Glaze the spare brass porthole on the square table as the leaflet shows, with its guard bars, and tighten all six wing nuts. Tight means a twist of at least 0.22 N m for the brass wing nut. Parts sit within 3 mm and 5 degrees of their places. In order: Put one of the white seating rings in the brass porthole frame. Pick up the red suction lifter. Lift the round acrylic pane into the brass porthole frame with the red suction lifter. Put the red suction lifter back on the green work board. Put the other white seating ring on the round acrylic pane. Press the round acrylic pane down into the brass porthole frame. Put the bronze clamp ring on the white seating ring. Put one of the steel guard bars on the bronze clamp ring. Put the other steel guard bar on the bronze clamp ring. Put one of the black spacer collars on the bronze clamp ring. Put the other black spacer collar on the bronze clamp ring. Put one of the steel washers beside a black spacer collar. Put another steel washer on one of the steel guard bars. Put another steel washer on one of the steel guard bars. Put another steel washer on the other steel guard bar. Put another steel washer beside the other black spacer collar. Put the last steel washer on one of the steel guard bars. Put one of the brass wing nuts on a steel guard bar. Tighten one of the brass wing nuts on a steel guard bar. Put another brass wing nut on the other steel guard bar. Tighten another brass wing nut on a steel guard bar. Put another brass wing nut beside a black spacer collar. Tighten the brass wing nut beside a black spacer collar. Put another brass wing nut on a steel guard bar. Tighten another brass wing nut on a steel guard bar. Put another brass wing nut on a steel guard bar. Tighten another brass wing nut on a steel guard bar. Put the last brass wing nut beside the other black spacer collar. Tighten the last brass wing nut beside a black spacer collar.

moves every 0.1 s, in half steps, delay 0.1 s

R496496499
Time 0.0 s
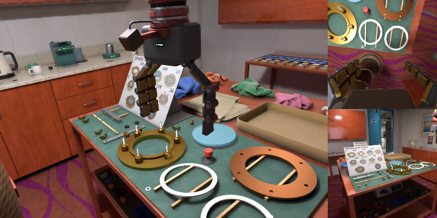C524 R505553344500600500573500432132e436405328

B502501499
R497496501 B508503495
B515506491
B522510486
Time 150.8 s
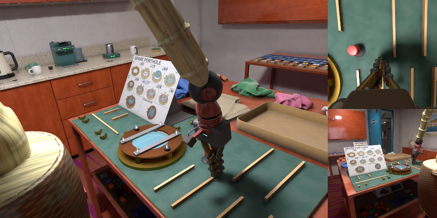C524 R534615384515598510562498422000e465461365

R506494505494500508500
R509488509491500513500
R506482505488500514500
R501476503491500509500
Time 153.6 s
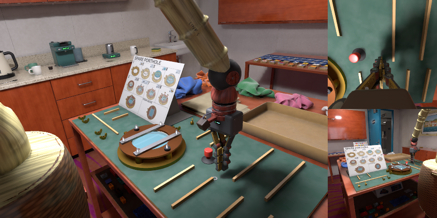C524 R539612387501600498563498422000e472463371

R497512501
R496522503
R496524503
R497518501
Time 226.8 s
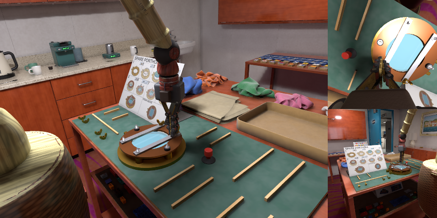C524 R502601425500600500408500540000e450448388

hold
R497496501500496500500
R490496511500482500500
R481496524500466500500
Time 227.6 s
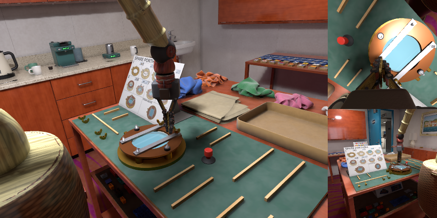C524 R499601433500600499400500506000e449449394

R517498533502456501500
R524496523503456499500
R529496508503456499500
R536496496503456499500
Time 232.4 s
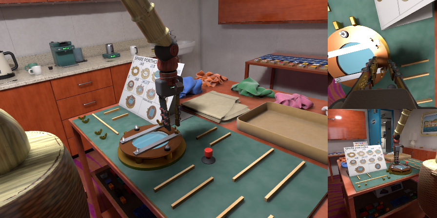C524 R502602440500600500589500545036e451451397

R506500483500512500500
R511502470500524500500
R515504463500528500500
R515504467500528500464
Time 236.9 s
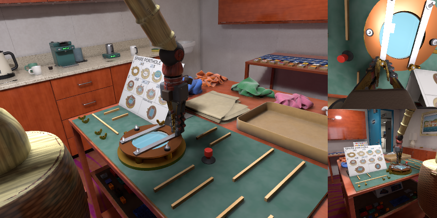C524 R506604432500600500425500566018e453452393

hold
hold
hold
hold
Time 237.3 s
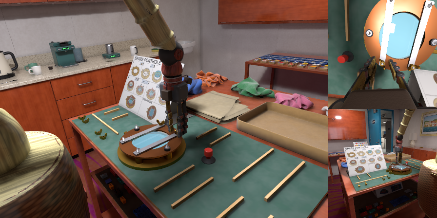C524 R505604432500600500425500567044e453452394

R499496497500474500500
R499496497500428500500
R499496497502396501500
R499496497502386501500
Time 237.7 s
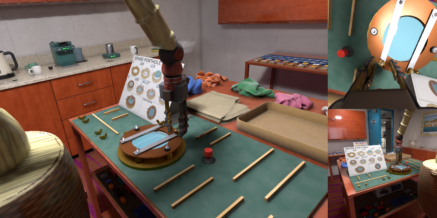C524 R505604432500600500407500537044e453452393

R501496498500384500500
R499498497500384500500
R499498497500384500500
R499496497500384500500
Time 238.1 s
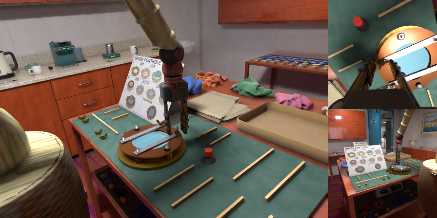C524 R505604432500600500412500453044e453452393

R499496497500384500500
R499496497500384500500
R499498497500384500460
R501498498500384500460
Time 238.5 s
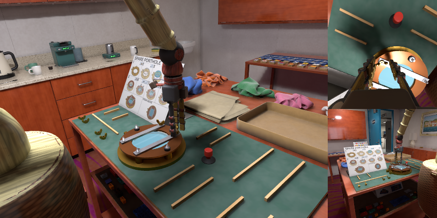C524 R505604432500600500480500402044e453452394

R501498498500410500460
R499496497500456500500
hold
R499496497500500500460
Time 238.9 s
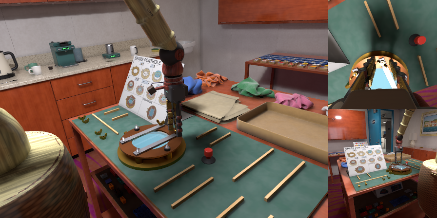C524 R505604432500600500531500405038e453452394

R499496497500500500465
hold
hold
hold
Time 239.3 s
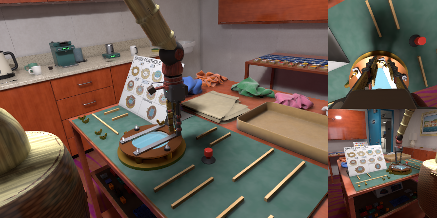C524 R505604433500600500532500405031e453452394

hold
R499496497500502500510
hold
hold
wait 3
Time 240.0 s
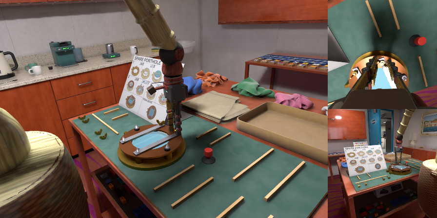C524 R505604433500600499532500405034e453452394

hold
hold
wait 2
R499488497
R499478497
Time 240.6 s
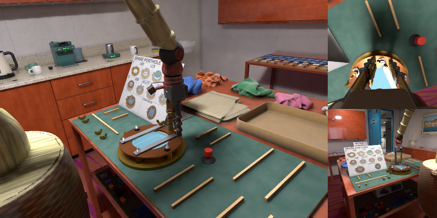C524 R505604433500600499531500405041e453452394

R494466499
R486460502500496500487
R468454506500492500500
R447456511500488500500
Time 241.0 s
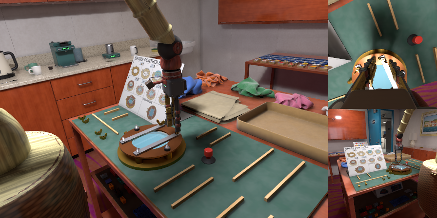C524 R503597433500600500533500406041e448446391

R421466518500484500500
R400478523500478500500
R390490527501476503500
R387496528501476503500
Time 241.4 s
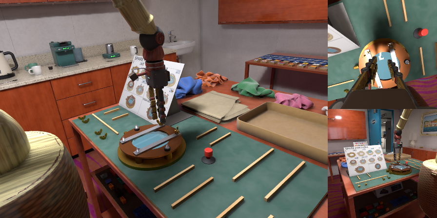C524 R485591438501600500546499411028e435440391

R385502527501474503500
R384508528501474503500
R384514528501476503500
R385518527501476503500
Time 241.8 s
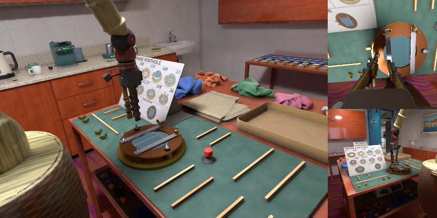C524 R460592445501600499561499421028e424438393

R389528524501474503500
R396536523501474503500
R410540521501478503500
R426538516501482503500
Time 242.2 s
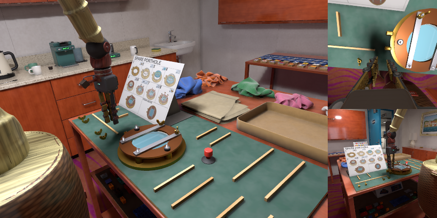C524 R437599450501600499575498434028e416441400

R452532511501488503500
R470524505501492503500
R486512502
hold
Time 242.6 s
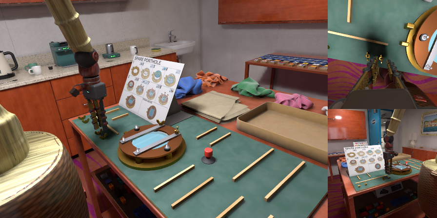C524 R428606453501600499580499440028e413445405

hold
hold
R501510498502500501500
R501524498
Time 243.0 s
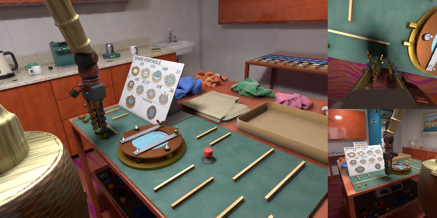C524 R428606453500600499580500440028e414445406

R501538498
R501544498502500501472
R501536498
R501520498
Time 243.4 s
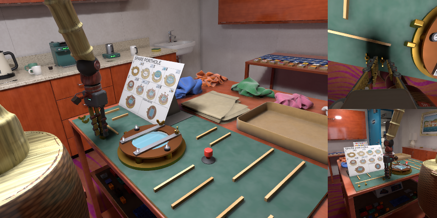C524 R428614453499600500580500440028e415450411

R499506497
hold
hold
hold
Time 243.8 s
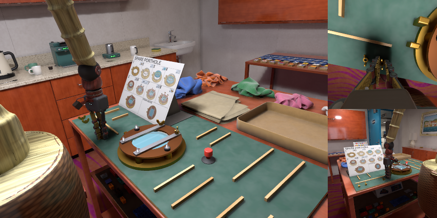C524 R428617453499600500580501440014e416452412

hold
hold
R503486495
R509474491
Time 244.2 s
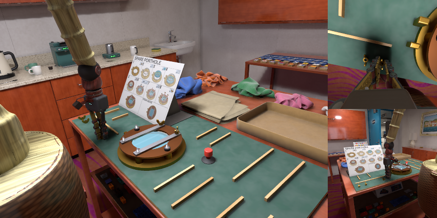C524 R428617453499600500580501440013e416451412

R520456483
R535444475
R554436465501502498500
R572438452
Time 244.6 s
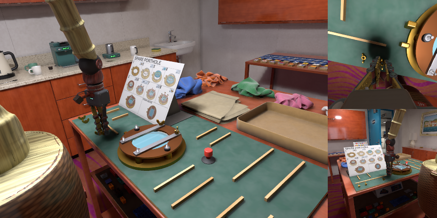C524 R434607449499600501580501440013e418444402

R585446444498502499500
R591456441
R595468438496504498500
R597474437
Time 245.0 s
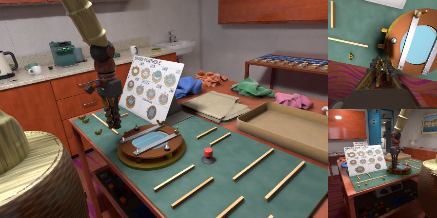C524 R452597438499600501579502439013e424438390

R598480436
R599486434499502497500
R599492434
R598498436497502496500
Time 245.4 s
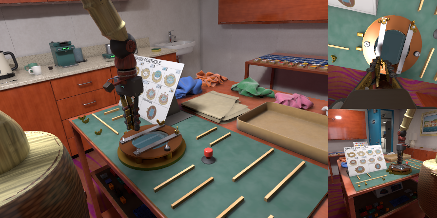C524 R473594424499600502578502438013e433437382

R592504439496502498500
R585510444
R566514455499502497500
R545516469
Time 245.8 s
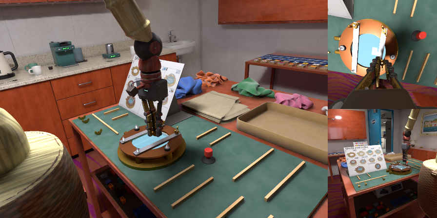C524 R492596412498600501577502437013e443441379

R523514482
R508510493
hold
R500500500
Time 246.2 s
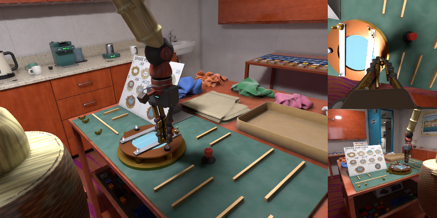C524 R496599409500600501577501436013e446442379

hold
hold
hold
R499500497
R499504497498502499500
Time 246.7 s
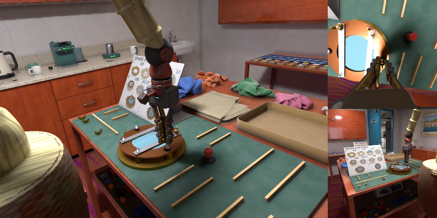C524 R497599409500600500577501436013e446443380

R499506497
R500508500
R498508499
R498510499
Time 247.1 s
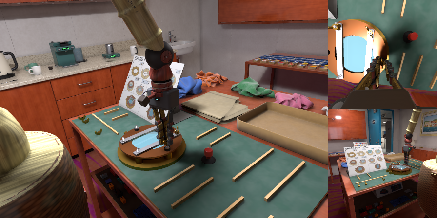C524 R497601409500600500577500436013e447444381

R499510497
R499508497
hold
hold
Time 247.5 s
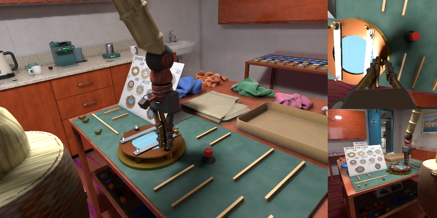C524 R497603409500600500577500436013e448445381

R497500496500546500500
R497500496500594500500
R497500496500612500500
R497500496500614500500
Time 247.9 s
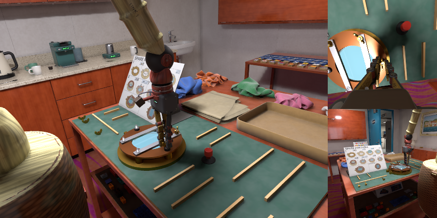C524 R496603409500600500532500405013e448445381

R497500496500616500500
R497500496500614500500
R497500496500614500500
R497500496500614500500
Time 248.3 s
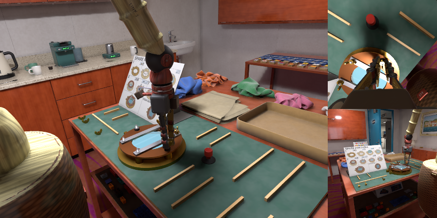C524 R496603409500600500450500413013e448445381

R497500496500614500500
R497500496500616500500
R499500497500616500500
R499500497500614500512
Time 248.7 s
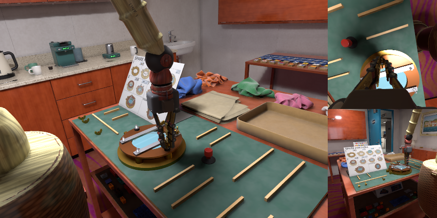C524 R496603409500600500402500480013e448445381

R499500497500614500500
R499500497500606500500
R499500497500568500500
R499500497500526500500
